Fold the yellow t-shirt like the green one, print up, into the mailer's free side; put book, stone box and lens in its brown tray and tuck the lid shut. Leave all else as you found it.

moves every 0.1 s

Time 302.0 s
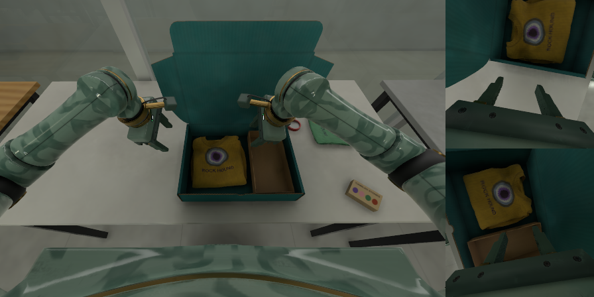C558 R524607326476594525499474597052e600580283 L458608324519596520493522403067e392580274 E500557

L453506492494508507508e477489481
L453506492494508507500e477487482
L453506492494508508507e479486483
L453505493494507508500e481486484
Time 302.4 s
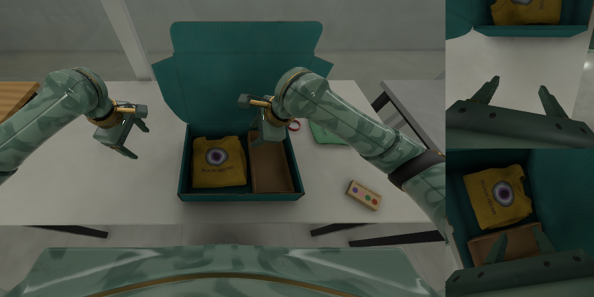C558 R524607326476594525499474597052e600580283 L437611321510599509479511403082e382574266 E500557

L453505493494507507508e483487484
L453505492494508507500e485488484
L453505493495507507503
L454507495497504505500
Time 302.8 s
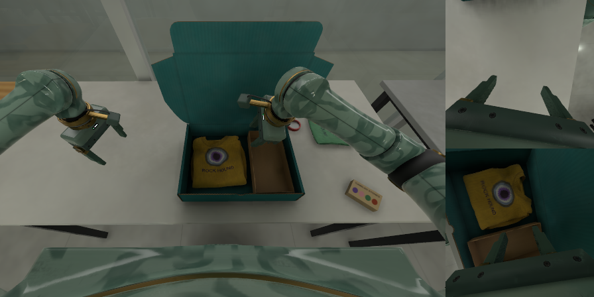C558 R524607326476594525499474597052e599580283 L416614318501600501468501405093e375569258 E500557

L455509498499501502504
L455510499
L455509499500500501503
L455509499
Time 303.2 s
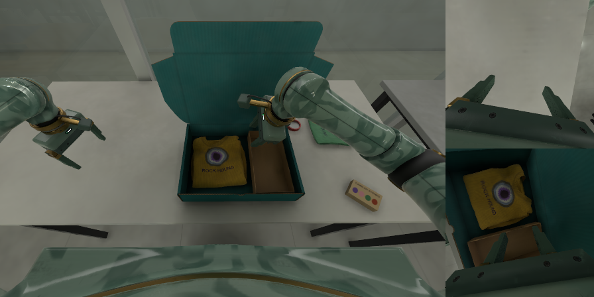C558 R524607326476594525499474597052e600580283 L396618317501600500468500405100e370565250 E500557

L456509500500500501503e495497487
L456509500
L455509499501500500504
L455509499
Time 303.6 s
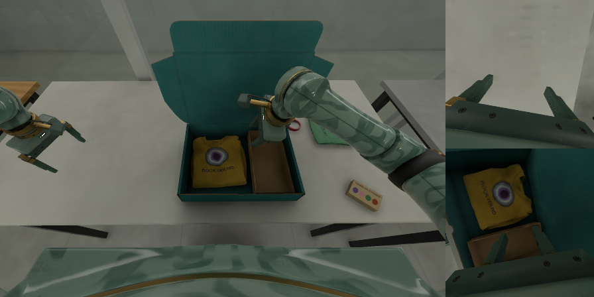C558 R524607326476594525499474597052e600580283 L376623317501600500468500405107e368563245 E500557

L456510499500500501503
L456510500
L459509500
L475505499
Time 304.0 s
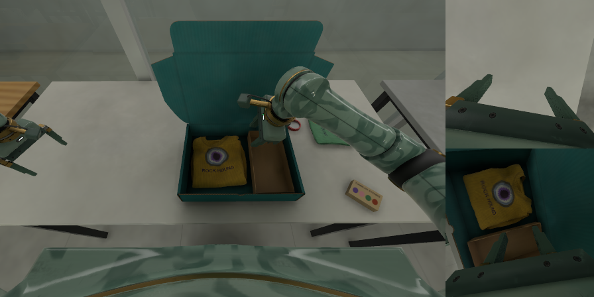C558 R524607326476594525499474597052e600580283 L358627317501600499468500405110e369564246 E500557

hold
L500499500
hold
hold
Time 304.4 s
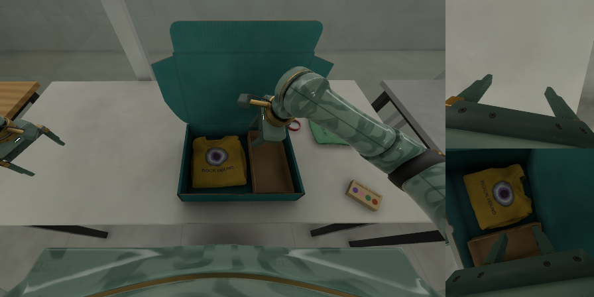C558 R524607326476594525499474597052e600580283 L357627317500600500468500405110e369564246 E500557

B499503493
B497507482
B494512469
B492516457
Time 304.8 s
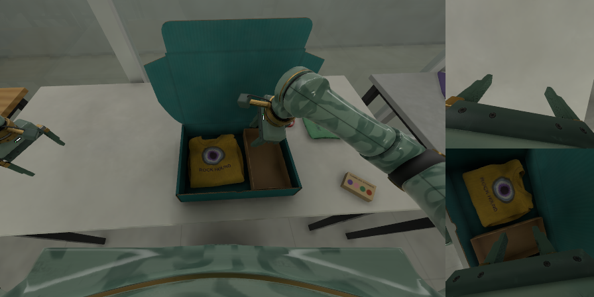C558 R524607326476594525499474597052e599580285 L357627317500600500468500405110e369564244 E500557

B491520447
B490524439
B489526432
B488528428
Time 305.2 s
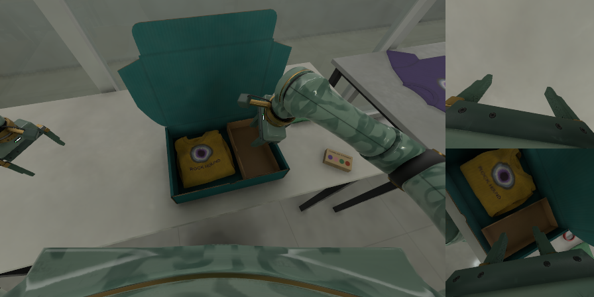C558 R524607326476594525499474597052e599580287 L357627317500600500468500405110e370564243 E500557

B488529426
B488529427
B488527429
B489525434
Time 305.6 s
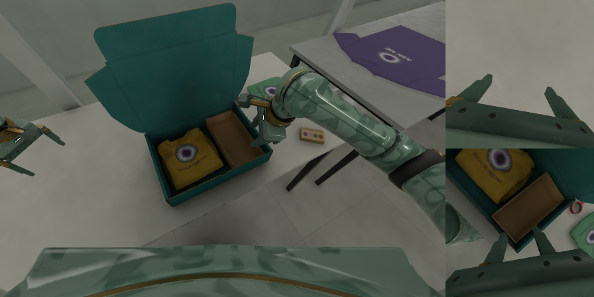C558 R524607326476594525499474597052e599580287 L357627317500600500468500405110e370564243 E500557

B491522441
B492519451
B493515461
B495510473
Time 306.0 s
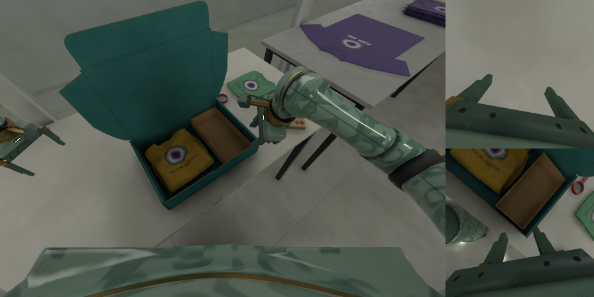C558 R524607326476594525499474597052e600580285 L357627317500600500468500405110e369564245 E500557

B497505486
hold
hold
hold
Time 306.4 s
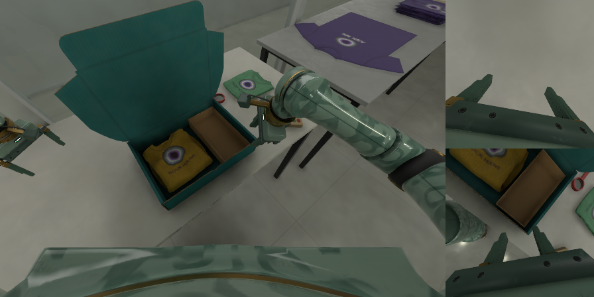C558 R524607326476594525499474597052e600580283 L357627317500600500468500405110e369564246 E500557

hold
B499501497
B498505487
B496511472
B493517458
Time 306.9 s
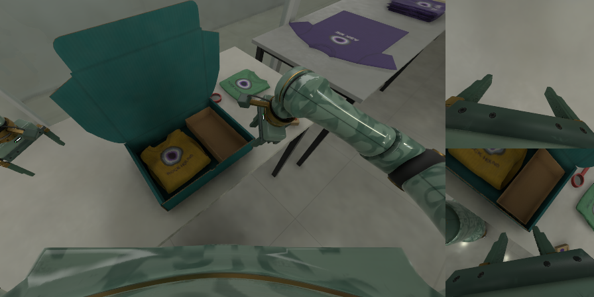C558 R524607326476594525500474597052e599580283 L357627317500600500468500405110e369564246 E500557

B491522448
B490525439
B490528432
B490529429
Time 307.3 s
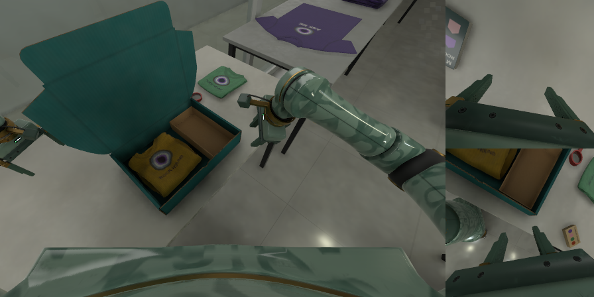C558 R524607326476594525500474597052e599580283 L357627317500600500468500405110e369564246 E500557

B489529429
B489528431
B490526437
B492522446
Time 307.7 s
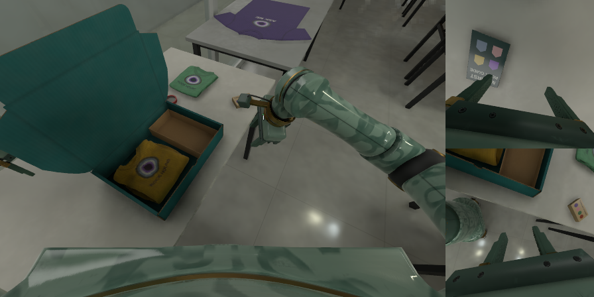C558 R524606326476594525499474597052e600580283 L357627317500600500468500405110e369564246 E500557

B493517457
B495512469
B497507484
hold
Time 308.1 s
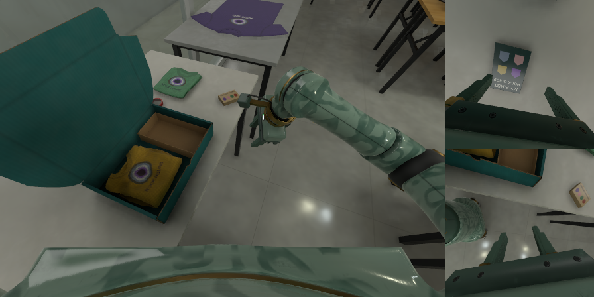C558 R524607326476594525500474597052e600580283 L357627317500600500468500405110e369564246 E500557

hold
hold
hold
hold
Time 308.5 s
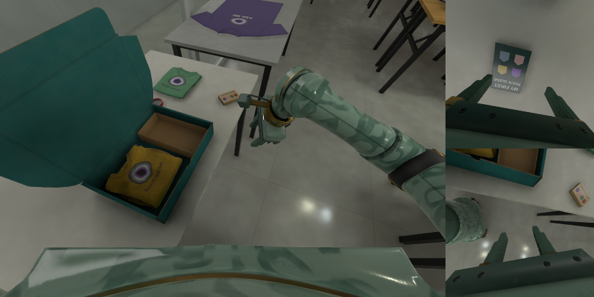C558 R524607326476594525499474597052e599580283 L357627317500600500468500405110e369564246 E500557

L503506506
L507513513
L509516516
L508515515
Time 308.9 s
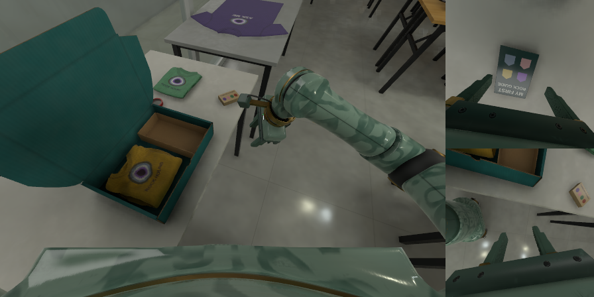C558 R524607326476594525500474597052e600580283 L359632322500600500468500405110e372569251 E500557

L505518508
L502521502
L500514500
hold
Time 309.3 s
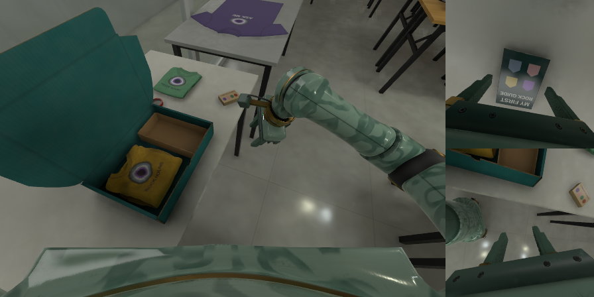C558 R524607326476594525499474597052e600580283 L361639324500600500468500405110e376573254 E500557

hold
L500499499
hold
L500501500
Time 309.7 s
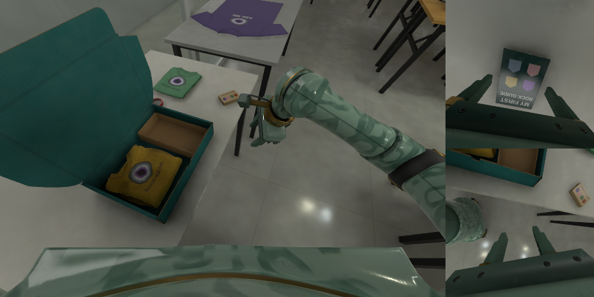C558 R524607326476594525499474597052e600580283 L361639324500600500468500405110e375573254 E500557

L500503500500499500500
L500504500
L500504499
L500504499
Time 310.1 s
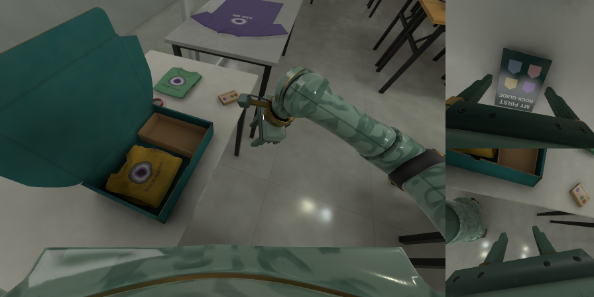C558 R524607326476594525499474597052e600580283 L361641324500600500468500405110e376574254 E500557

L500504500
L500503500
L500503500
L500504499501500500500
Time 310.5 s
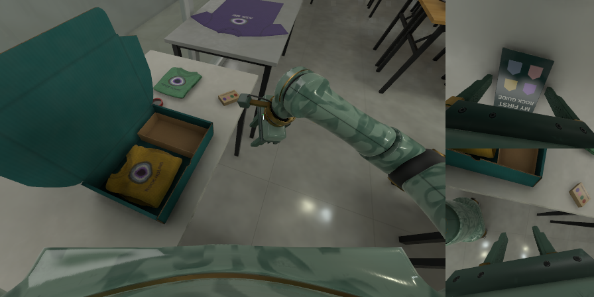C558 R524607326476594525499474597052e600580283 L361643324500600500468500405110e377575254 E500557

L500504500
L500504500
L501504500
L500499500
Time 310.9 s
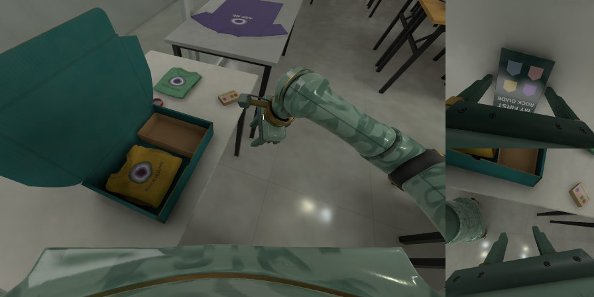C558 R524607326476594525500474597052e599580283 L360644324500600500468500405110e377575255 E500557

hold
hold
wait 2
L500500500
L501499500
